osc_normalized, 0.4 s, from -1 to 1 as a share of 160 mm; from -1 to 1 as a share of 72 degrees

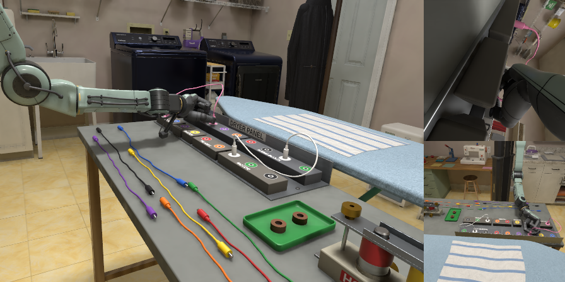R 627 -468 46, 43 -83 -35, 90 43 10, 0, tips 18 42 128, 25 65 132, 8 55 75, -13 51 67. Base. Camera -463 -716 329, 93 22 -31, 25 -97 6

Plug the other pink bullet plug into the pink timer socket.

[0.002, 0.001, 0.051, 0.000, 0.003, -0.003, 1.00, 0.000, 0.000, 0.000, 0.000, 0.000, 0.000, 0.000, 0.000, 0.000, 0.000, 0.000, 0.000, 0.000, 0.000, 0.000]
